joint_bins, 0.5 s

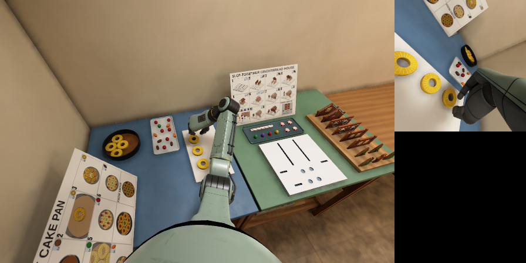R joints 8 37 73 42 -100 -102, 727 47 66, 35 6 -93, -16 99 0, 9, tips 19 37 148, 21 76 150, 8 52 89, -13 49 79. Torso joints 668. Base. Camera 109 5 766, 67 5 -74, 7 -100 0

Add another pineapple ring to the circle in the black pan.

128 127 125 127 131 125 26 128 126 128 128 130 128 128 128 128 128 128 128 128 128 128 128
